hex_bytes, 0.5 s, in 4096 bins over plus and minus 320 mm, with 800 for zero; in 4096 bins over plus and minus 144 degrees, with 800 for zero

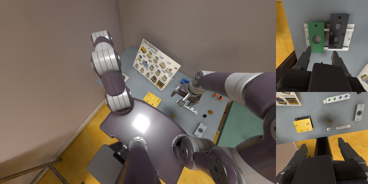R 248 545 181, 0 100 0, 82 0 -57, 94. L -189 834 470, 1 100 0, 71 0 70, 63. Base. Camera 917, 0 92 38, 100 0 0

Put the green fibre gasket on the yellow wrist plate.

7FE80180080080080000086879489C7FE7FF78D546800800800
